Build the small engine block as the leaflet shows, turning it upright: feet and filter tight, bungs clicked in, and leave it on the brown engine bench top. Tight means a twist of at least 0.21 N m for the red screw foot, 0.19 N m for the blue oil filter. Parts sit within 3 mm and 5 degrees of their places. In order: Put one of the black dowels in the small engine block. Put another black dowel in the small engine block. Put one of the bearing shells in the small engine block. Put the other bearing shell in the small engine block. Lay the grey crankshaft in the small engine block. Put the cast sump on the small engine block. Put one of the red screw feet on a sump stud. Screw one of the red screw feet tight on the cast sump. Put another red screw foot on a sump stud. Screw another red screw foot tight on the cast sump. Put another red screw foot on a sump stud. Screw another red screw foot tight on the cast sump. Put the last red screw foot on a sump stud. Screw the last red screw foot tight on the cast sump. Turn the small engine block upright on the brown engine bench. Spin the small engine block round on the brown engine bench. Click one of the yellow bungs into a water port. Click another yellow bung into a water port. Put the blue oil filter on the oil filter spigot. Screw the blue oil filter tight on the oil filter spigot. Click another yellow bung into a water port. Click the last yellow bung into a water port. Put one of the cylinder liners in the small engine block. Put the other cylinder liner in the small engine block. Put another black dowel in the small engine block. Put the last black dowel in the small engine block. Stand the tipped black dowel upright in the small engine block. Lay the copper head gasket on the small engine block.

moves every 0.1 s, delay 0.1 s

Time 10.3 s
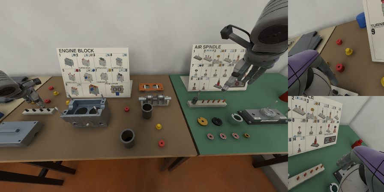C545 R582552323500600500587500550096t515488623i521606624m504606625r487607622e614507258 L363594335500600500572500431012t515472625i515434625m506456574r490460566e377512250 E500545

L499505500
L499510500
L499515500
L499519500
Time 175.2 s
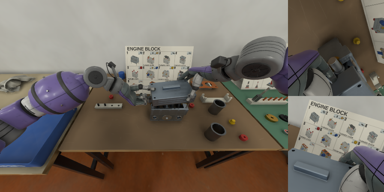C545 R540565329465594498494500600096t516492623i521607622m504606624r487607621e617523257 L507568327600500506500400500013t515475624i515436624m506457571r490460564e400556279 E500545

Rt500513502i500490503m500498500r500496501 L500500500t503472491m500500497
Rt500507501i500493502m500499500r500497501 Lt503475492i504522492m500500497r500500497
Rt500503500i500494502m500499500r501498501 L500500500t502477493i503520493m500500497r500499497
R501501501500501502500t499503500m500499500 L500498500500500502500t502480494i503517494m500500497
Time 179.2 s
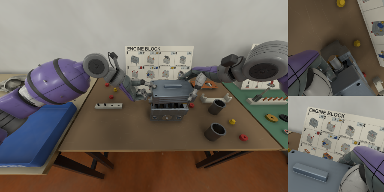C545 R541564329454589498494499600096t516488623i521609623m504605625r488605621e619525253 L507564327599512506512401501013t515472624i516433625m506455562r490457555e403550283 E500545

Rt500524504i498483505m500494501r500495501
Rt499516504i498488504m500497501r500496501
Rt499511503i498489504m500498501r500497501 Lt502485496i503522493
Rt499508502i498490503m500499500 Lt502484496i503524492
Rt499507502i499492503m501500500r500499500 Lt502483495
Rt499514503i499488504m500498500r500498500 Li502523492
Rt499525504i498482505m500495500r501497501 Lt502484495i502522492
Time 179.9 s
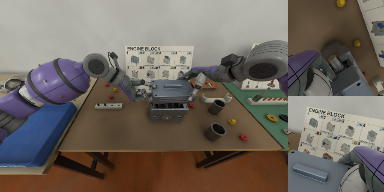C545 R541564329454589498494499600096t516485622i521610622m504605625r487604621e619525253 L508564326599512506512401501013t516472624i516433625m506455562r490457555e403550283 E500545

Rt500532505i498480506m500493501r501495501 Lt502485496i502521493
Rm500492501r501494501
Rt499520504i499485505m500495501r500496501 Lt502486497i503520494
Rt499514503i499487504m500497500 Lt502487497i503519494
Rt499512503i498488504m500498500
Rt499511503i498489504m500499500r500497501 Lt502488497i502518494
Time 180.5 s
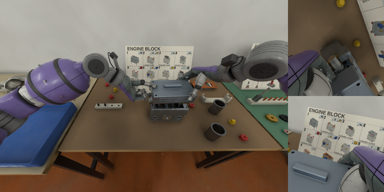C545 R541564329454589498494499600096t516485622i521610623m504605625r488604622e619525253 L507564327599512506512401501013t515472624i515433625m506455562r490457555e403550283 E500545

Rt499508502i498491503m500501500r500499500 Lt502489497i502517495
Rt499506502i499493503 Lt502490497i502516495
Rt499507502 Lt502491498
Rt499516504i498488504m500497500r500498501
Rt500527505i498483505m500493501r500495501 L501498500499500500500t502489497i503517495
R500500499498500500500t500532505i498479506m500491501 L501496500498501500500t502488497i503519494
R500499499498501500500t500532504i498478506m500491501 L501496502
R500500500498502500500m500491501r501494501 L500497504499502500500t502487497
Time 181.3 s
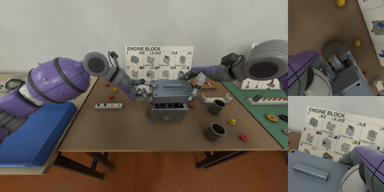C545 R541563329454589497494501600096t515487623i521610623m504605625r487605621e619524253 L508563327599512505512401502013t515472624i515433625m506455562r490457555e403550284 E500545

R500500500499503500500 L500498505499503500500
R500501501499503500500t500523504i499483505m500494501r501495501 L501499505500503500500
R500501501499503500500t500516504i499487504m500497501r500496501 L501499505500503500500
R500501501499503500500t500511503i499490503m500499500r500498501 L501499506500503500500t503488497i503518495
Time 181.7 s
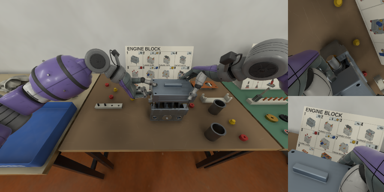C545 R541563330454589498498501600096t515486622i521610623m504604626r488604621e619524254 L508563328599512501512401502013t515472624i515433625m506455562r490457555e405550285 E500545

R500501500499503500500t500509503i499491503m500501500 L501499505500502500500
Rt500508503i500493503r501500500
Rt500515504i500490503m500499500 Lt502489497i502517495
Rt501525506i500486505m500495501r500499500
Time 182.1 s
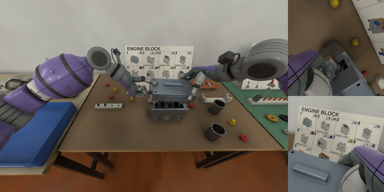C545 R541563330454589499502502600096t515483621i520610623m504605626r488604622e618524254 L508563330599512499512401502013t515472624i516433625m506455562r490457555e406550286 E500545

Rt502530507i499484505m500494501
Rt502522505m500489500r500495501 Lt502490498i502516495
Rt502518505i500490503m500492500 Lt502491498
Rt502515504i500492502m501494500
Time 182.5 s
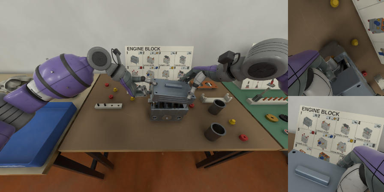C545 R541564330454589499501502600096t515489623i520605624m503604626r488605621e618524254 L508563330599512499512401502013t515472624i515433625m506455562r490457555e406550286 E500545

Rt502514503i500494502r500497501 L499499500
Rt502510503i500496501m500496500
Rt502508502i501497501
Rt501510503m500494501
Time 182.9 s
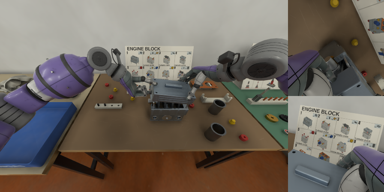C545 R541564330454589499501502600096t515488623i520605624m503604625r488604622e618524254 L508563330599512499512401502013t515472624i515433625m506455562r490457555e406550286 E500545

Rt501515504i500494502m500493501
Rt502516504i500493502m500492501
Rt502518504i500492502r500496501
Rt502515504i500494502
Rt502512503i501496501m500495500r500497501
Rt502510503i501497501
hold
Rt502509503m500494501r500498501
Lt501491498i503517495
Rt501509503
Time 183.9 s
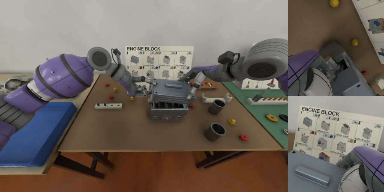C545 R541564330454589499501502600096t515488623i520605624m503604626r488605622e618524254 L508563330599512499512401502013t515472624i515433625m506455562r490457555e406550286 E500545

Rt501508502m500496500r499499500
Rt501507502m500495500
Ri501497501m501497500r500499500
Rt501506502i501498501
Rt501505502m501498500
Rt501504502r501500500
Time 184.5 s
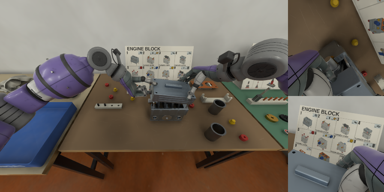C545 R541564330454589499501502600096t515488623i520605624m504604625r487605622e618524254 L508563330599512499512401502013t515472624i515433625m506455562r490457555e406550286 E500545

Rr500499500
Rt501505502m500495501
Rt501509503i500496502m500493501
Rt501513503i500494502m500492501r500497501
hold
Rt502514503i500493502m500492501r500496501
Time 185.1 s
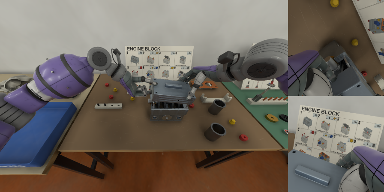C545 R541564330454589499501502600096t515489623i521606624m504605625r487605622e618524254 L508563330599512499512401502013t515472624i515433625m506455562r490457555e406550286 E500545

Rt502520504i500490503m500490501
Rt502515504i500493502m500493501r500498501
Rt502511503i500496502m500495501
Rt502507502i500496501r500499500
Rt502511503i500495502m500492501r500498501
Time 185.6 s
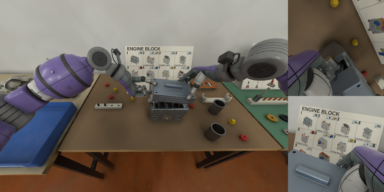C545 R541564330454589498501502600096t515489624i521606624m503605625r487606622e618524254 L508563330599512499512401502013t515472624i515433625m506455562r490457555e406550286 E500545

Rt502513503i500494502m500491501r500497501
Rt501513503i500495501
Rr500498500
Rt501514504i500494502
Rt502518504i500492503m501490501r501497501
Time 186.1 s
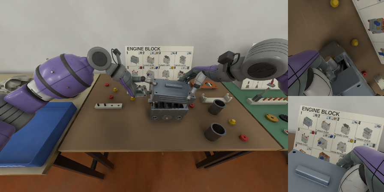C545 R541564330454589499501502600096t515489623i521605624m503604626r487605622e618524254 L508563330599512499512401502013t515472624i515433625m506455562r490457555e406550286 E500545

Rt502523504i500490503m501488501r501496501
Rt502520505i500491503m501491501
R498501499t501514504i500494502m500492501r500497501 L498500500
R497501500t501511503i500495502m500493501 L498502500
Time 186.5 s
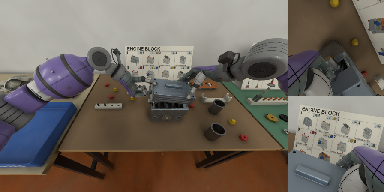C545 R541564330454589499501502600096t515489623i521605624m503604626r488605622e618524254 L508563330599512499512401502013t515472624i515433625m506455562r490457555e406550286 E500545

R496503500t501509502i500496501m500494500r500499500 L498503500t500492498
R496503499t501507502i500497501m501496500 L498504500
R497504499m501496500 L497505500
R497504499t502510503m501494501r501498500 L497507500
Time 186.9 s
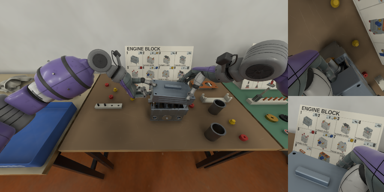C545 R540565330454589499502502600096t515488623i521605624m503604625r487605622e618524254 L508565330599512499512401502013t515472624i515433625m506455562r490457555e406551285 E500545

R497504499t502517504i500494502m501492501r500497501 L497508500
R497504499t502521504i500492502m501490501r500496501 L497508500
R498504499t502519504i500493502m501491501 L498509500
R498503499t502515504i500494502r500497501 L498509500
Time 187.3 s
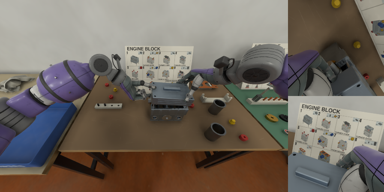C545 R540567330454589499501502600096t515490624i521605625m503604626r487605622e618525255 L507569330599512499512401502013t515472624i515433625m506455562r490457555e405553284 E500545

Rt502518504i500493502m501490501r500496501 L498507500t500491498i503519494
R498499499t502520504i500491503m501489501
Rt502517504i500493502m501492501r501496501
Rt498512502i500491502m501495500r501500500
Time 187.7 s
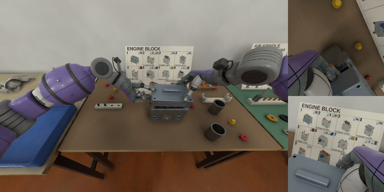C545 R540567330454589499502502600088t518499626i521602625m503603626r487604622e618525255 L507571330599512499512401502013t514472624i515433625m506455562r490457555e405554284 E500545

Rt497501500i500495501m501498499 L498499500500500500500
Rt497500500i500497501
Rt497498500i500498501m500499500r500501499
R499501498t497497499i500499500
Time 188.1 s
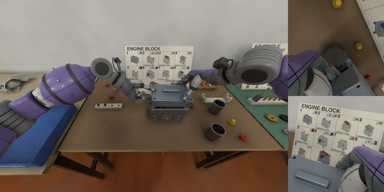C545 R540567330454589499502503600089t518498626i521602626m504603625r488604622e618525255 L507571330599512499512401502013t514472624i515433625m506455562r490457555e405554284 E500545

Rt497496499
Rt498496499m500499500 L499498500
Rt498496499i501500500r500499500 Lt502491498i502518495
hold
Rt498497499
Rt498497499
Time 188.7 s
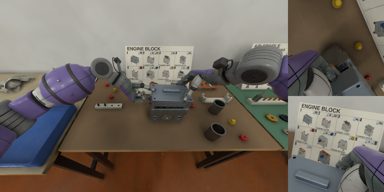C545 R540567330454589499502502600094t517494625i521602625m504604625r488604621e618525255 L507571330599512499512401502013t514472624i515432626m506455562r490457555e406554284 E500545

Lt502493498i503517495
Lt502494499i503516496
Rt498498499i500501500m501500500 Lt501497499i501510497
Rt499494498i500505498m500504499r500504499 Lt500499500i500502500
Rt499488495i500510495m500509496r500507497 Lt499501500i499499500
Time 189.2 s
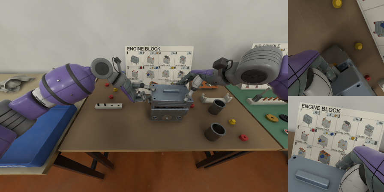C545 R540567330454589499502502600096t516492624i521602625m504604625r488604621e618525255 L507571330599512499512401502013t515472624i515432626m506455562r490457555e405554284 E500545

Rt499487494i500512494m500510495r500507497 Lt499502500
Rt500492495i500511494m500508496r500508496 Lt499503500i500502499
Rt500496497i500509495 Lt500504500i501503499
Ri500506496 Lt500504500i501503499
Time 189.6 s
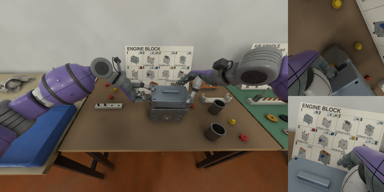C545 R540568330454589499501502600096t515479619i521610622m504614621r488612618e618526255 L507571330599512499512401502019t514473624i514424627m506455562r490457555e406554284 E500545

Rt499499500i500505497 Li501505499
Rt498500500i500504497 Li501507498
Rt500501500i500504497 Li500508498
R501498500t501500500 L498500500i500509498
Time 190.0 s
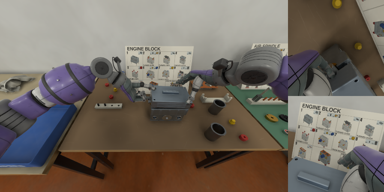C545 R540568330454589499501502600096t514478618i521612622m504616620r488616616e618526255 L507571330599512499512401502023t514477624i515422626m506455562r490457555e406554284 E500545

R503494500t501500500 L497501500i501510498
R504490500 L496502500i501511498
R505488500i501504497 L495502499
R505488500i501504497 L494502500i501511498
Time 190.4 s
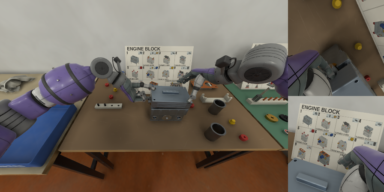C545 R541565330454589499501502600096t515479618i521612622m504616620r488616616e618525254 L507571330599512499512401502023t514477624i515423626m506455562r490457555e405554284 E500545

R505489500i501504497 L493503500
R504490500i500504497 L493503500i501510498
Ri500504497 L492503500
Ri500504497 L491503500i501509497
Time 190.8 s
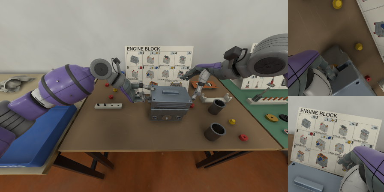C545 R543561330454589499501502600096t515479618i521612621m504616620r488616616e619524253 L506571330599512499512401502021t514477624i515426626m506455562r490457555e405554283 E500545

Ri500504497 L491503500
Ri500504497 L493502500
Ri500504497 L497499500
Ri500503497 L497500499i499498501m500501503r500501503
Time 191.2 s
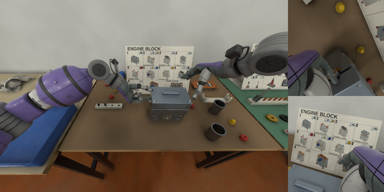C545 R544560330454589499501502600096t515479618i521612621m504616620r488616616e619524252 L504572330599512499512401502018t514477624i516433624m506455562r490457555e404554282 E500545

Ri500503497 L493500500t501501500i499494502m500502507r500501505
Ri500503497 L490498500i499493502m500501508r500501506
Ri501504497 L486496500m500501507r500501505e491494495
Ri501504497 L486497500m500500505r500501505
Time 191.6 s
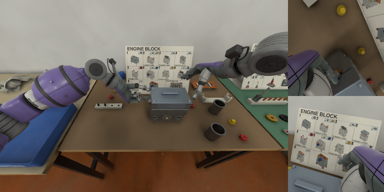C545 R543560330454589499501502600096t515479618i521612622m504616620r488616616e619524252 L501572330599512499512401502020t515478624i515429625m506457568r490458560e402554281 E500545

Ri501504497 L492498500m500500502r500501504
Ri500504497 Lm500499502r500501503
Ri500504497
Ri500504497
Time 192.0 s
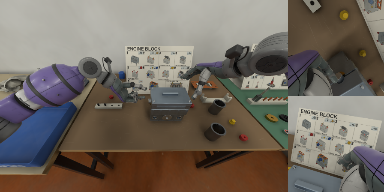C545 R543560330454589499501502600096t515479618i521612622m504616620r488616616e619524252 L497571330599512499512401502021t515478624i515427625m506456573r490460566e399552279 E500545

Ri500504497 L498499500500501501500m500500501
R499500499500500499500i500504497 L491498501501501502500
R497501498500500498500i500504497 L482496502502502504500
R495501498500500497500i500504497 L472494504503503508500
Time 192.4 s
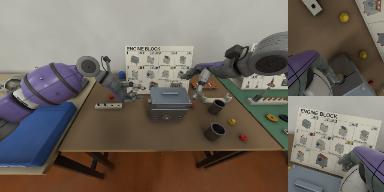C545 R543561330455589499501502600096t515479618i521612622m504616620r488616616e619524253 L493570330599515497515401501021t515478624i515427625m506457574r490460566e398551279 E500545

R493502497500500495500i500504497 L468494506504504513500
R491504495500499494500i500504497 L473496507505506515500
R490505494501499493500i501504497 L480498507505506516500
R488505494501500492500i501504497 L485499508505506517500
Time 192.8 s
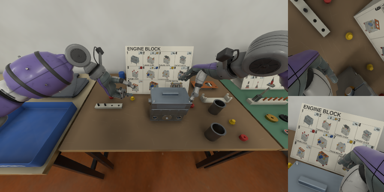C545 R540562328463593499501501600096t515479618i521612621m504616620r488616616e617523257 L481569333593535492535407492021t515478624i515427625m506457574r490460566e396544280 E500545

R488505493501500491500i501504497 L488499507506506517500
R486505493500499491500i500504497e491493518 L490500507506506517500
R486505493500499491500i500504497e489492519 L491501507505506517500
R486505492501500490500i500504497e488492519 L491501507505506518500
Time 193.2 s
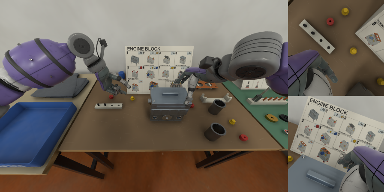C545 R535564325473596499500501600096t515479618i521612621m504616620r488616616e615522262 L477570336583555488553417482021t515478624i515427625m506457574r490460566e399540283 E500545

R487506492501500491500i500504497 L491501507506506517500
R490507494500500493500i500503497 L492501507506506517500
R493508496500500495500i500503497 L492501507506506517500
R496507499i500503497 L492502507506506517500e511487509
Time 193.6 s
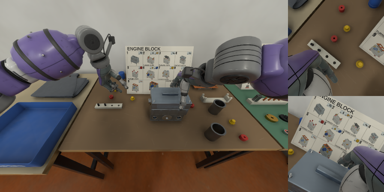C545 R531567322486599500501500600096t515479618i521612622m504616620r488616616e609519270 L472571339562577487571437469021t515478624i515427625m506457574r490460566e405534288 E500545

R499507500i500504497 L492502506506506517500
R500507500 L492502506506506517500
R500506499 L493502506505506516500
R500505500 L493502506505506517500
